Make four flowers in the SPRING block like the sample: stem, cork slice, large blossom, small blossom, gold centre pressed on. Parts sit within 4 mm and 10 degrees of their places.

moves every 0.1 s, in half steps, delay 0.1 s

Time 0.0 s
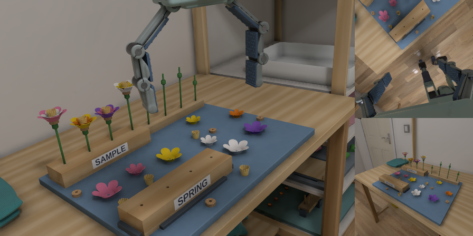C523 R506546360500600501592500538138e569438310

hold
B502498500
B509494500
B518488500
B528481500
B535476500
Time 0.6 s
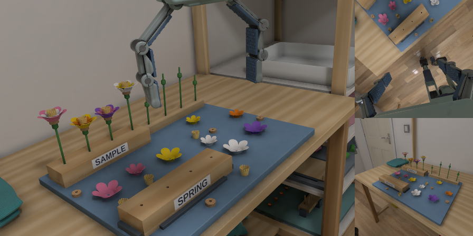C523 R508546366500600501592500538138e570438314

B541472500
B546468500
B549466500
B551465500
B551465500
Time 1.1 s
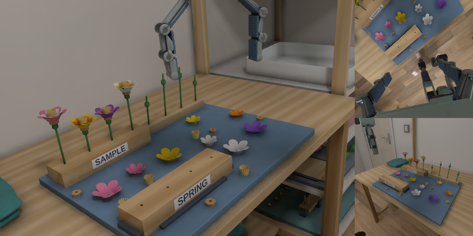C523 R514546395500600501592500538138e576438341

B549467500
B546469500
B540472500
B533477500
B526482500
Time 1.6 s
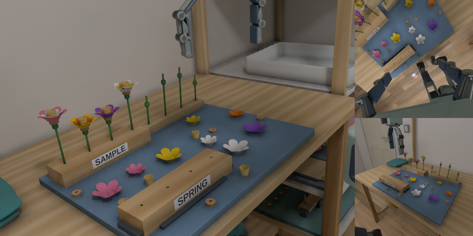C523 R520546425500600500592500538138e582438372

B518488500
B509494500
hold
hold
hold
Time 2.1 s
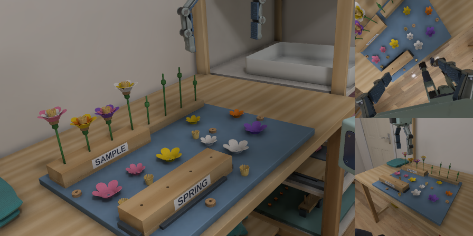C523 R522546432500600500592500538138e584438382

hold
R499498502500500500460
R492490510500496500460
R480482522502490501460
R464492539504478502460
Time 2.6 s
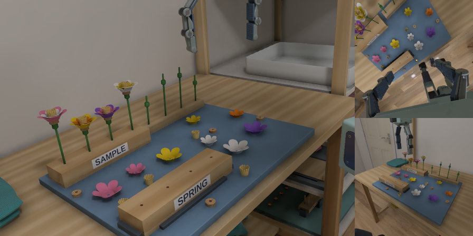C523 R520544434500600501592500540120e584438382

R452506554504470502460
R445520564504466502460
R445526564505464504460
R446530562504462506468
R446532562505464504500
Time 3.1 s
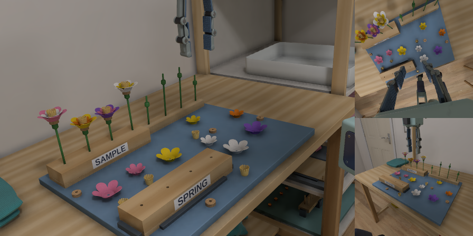C523 R507548449497600503576500565049e574443394

R446536562505464504500
R444538561504464506500
R447538560504464506500
R447540560504462506500
R448542557504464506500
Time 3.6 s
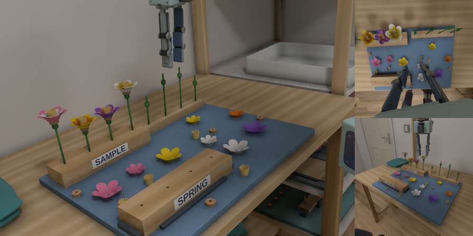C523 R493558466492600504549500587038e564455410

R450544557503464508500
R451546556503464508500
R452550554501464507500
R453554550502464505500
R459558546501464507500
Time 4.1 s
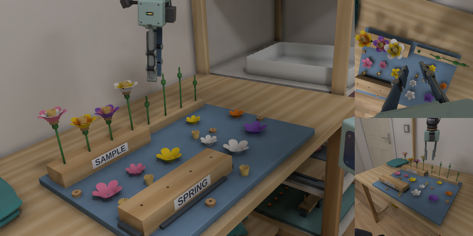C523 R480570481486599502517501599038e556473425

R468554535501470507500
R481542520502480505500
R490522509503490503500
hold
hold
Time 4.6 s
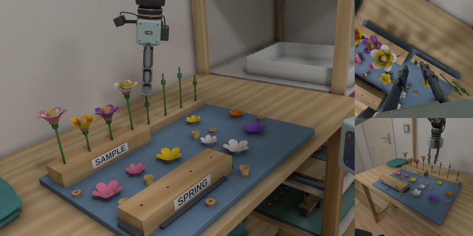C523 R474581488483598500497500600038e551488433

R501498498500500500500
hold
R500500500
R499504502
R495518507
R491534511
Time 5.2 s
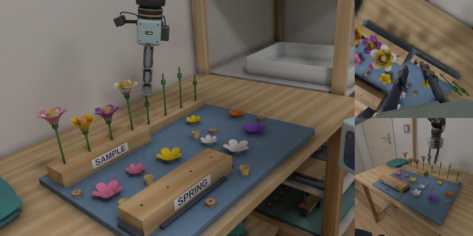C523 R474582488482598500497500600038e551488433

R492544510
R497544503
R500534500
R500524500
hold
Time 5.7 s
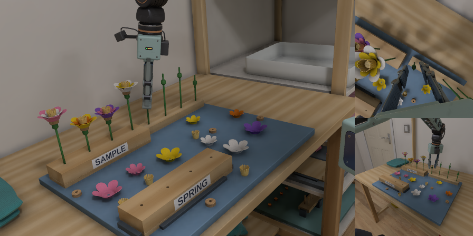C523 R473592489483598500497500600038e549496434

hold
hold
R500500500
R500500500500500500471
R500500500
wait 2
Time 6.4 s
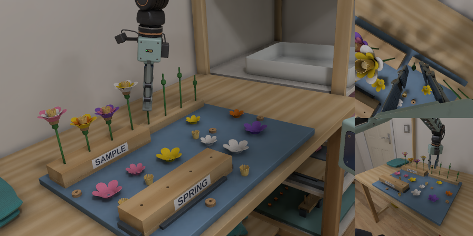C523 R473593489482598500497500600038e548496435

hold
hold
hold
hold
R500496500
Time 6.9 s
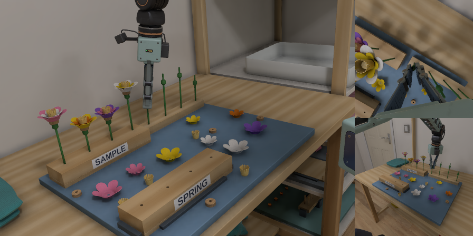C523 R473593489483598500497500600013e548496435

R502478501500500500496
R505460498
R512458487
R520466472
R533472447501500498500
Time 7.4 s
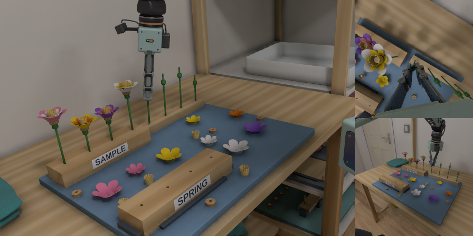C523 R474586487482598500497500600012e550491433

R543476422
R544482408500500496500
R540486402
R534488397498500495500
R528488395
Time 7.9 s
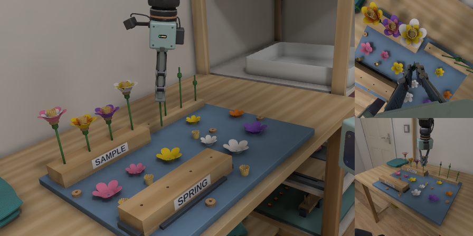C523 R484580465484599501497498600012e559468423

R522490394498500495500
R516494394
R510496392
R504496391499500497500
R499496392500500496500
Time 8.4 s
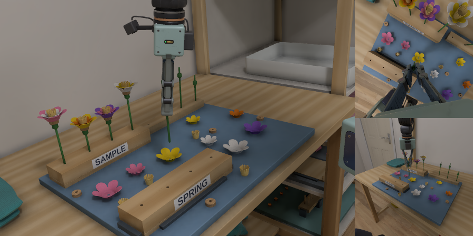C523 R489578436486599501497499600012e562455408

R496500394500500496500
R493506397
R490510405499500497500
R494512426
R496514451
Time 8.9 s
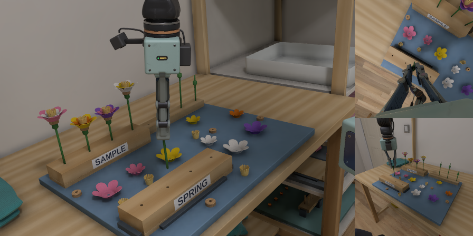C523 R487579408489599501497499600012e559450395

R501510477498500499500
R501504492
R500500500
hold
R500500500
R499502491
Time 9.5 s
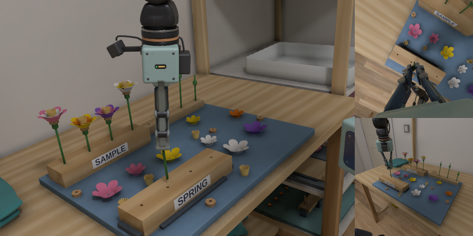C523 R487580403490599500497499600012e558450393

R499504482497500501500
R501506483
R500506489
hold
R501502498
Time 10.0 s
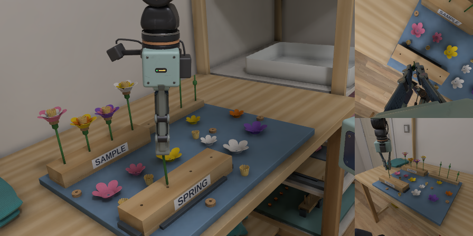C523 R487581400489599499497501600012e557450392

hold
R500500500
hold
R498502499
R498504499
R500506500
R500508500
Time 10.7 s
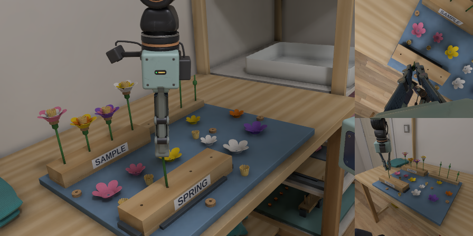C523 R486582400489599499497501600012e557450392

R500510500
R500512500
R500512500
R500512500
R500512500
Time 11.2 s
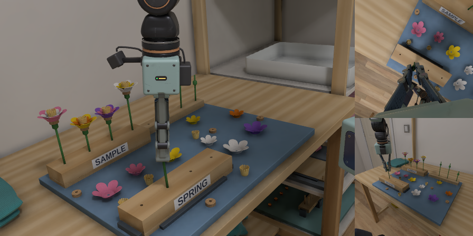C523 R486585400489599499497501600012e555452393

R500512500
R500510500
R500510500
R500512500
R500512500
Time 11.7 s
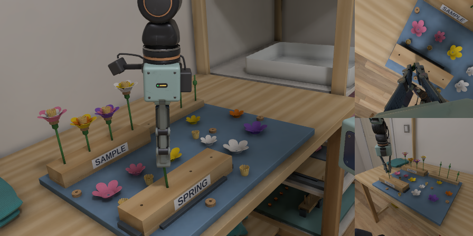C523 R486588400489599499497501600012e553453394

R500510500
hold
hold
hold
R500500500500500500511
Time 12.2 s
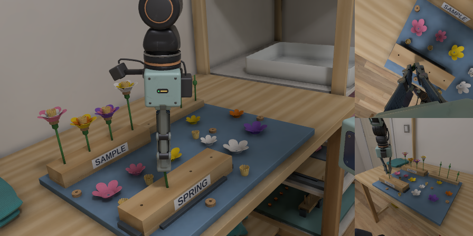C523 R486590400489599499497501600012e552454394

hold
hold
hold
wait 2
R502480501500504500512
R507460499501508498500
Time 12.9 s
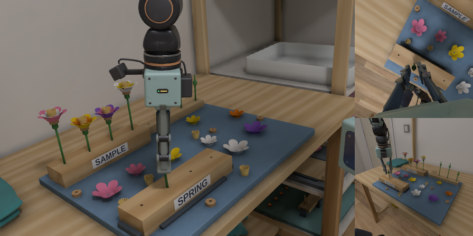C523 R486590400489599499497501600024e552454394

R521456496501518498500
R537468494502528496500
R549490492500534496500
R554512490498534495500
R551532493498534495500
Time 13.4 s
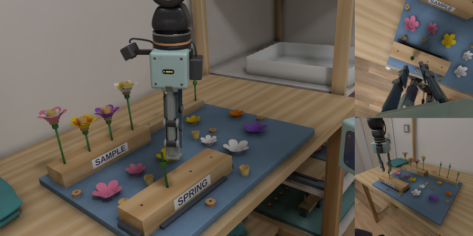C523 R494582398491600501517500599036e559447388

R542544493500534496500
R531554493500536496500
R523558497498536495500
R516560498498536495500
R510558498498534495500
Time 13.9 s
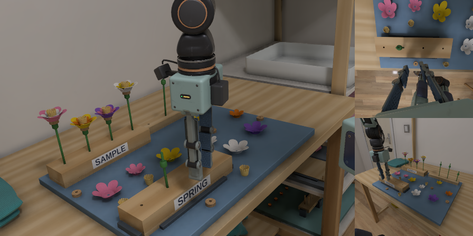C523 R504594397496600502548500588036e554450386

R505552498497530497500
R504544500499524497500
R502526501501514498500
hold
hold
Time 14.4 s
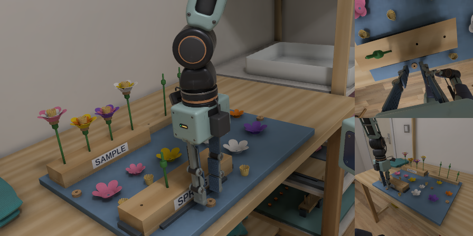C523 R506607396500600501568499573036e544457387

hold
R504508500
R507518499499500502500
R504520500
R503516499
